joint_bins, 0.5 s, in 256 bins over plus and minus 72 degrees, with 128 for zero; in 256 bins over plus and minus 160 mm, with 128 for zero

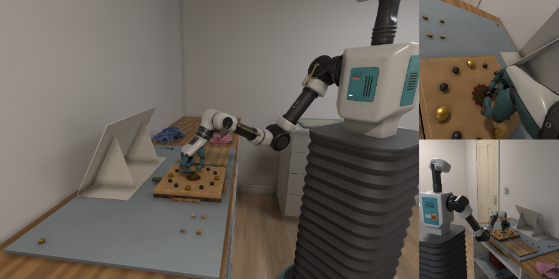R joints 22 17 94 19 -78 -1, 549 -326 64, 0 1 -100, 100 4 0, 10, tips 17 29 107, 17 65 108, 7 43 74, -10 41 66, -21 40 59. Torso joints 391. Base. Camera 911 413 434, -49 -83 -28, -86 51 0

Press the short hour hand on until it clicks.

140 103 103 52 110 218 27 128 128 128 128 128 128 128 128 128 128 128 128 128 128 128 128 128 128 128
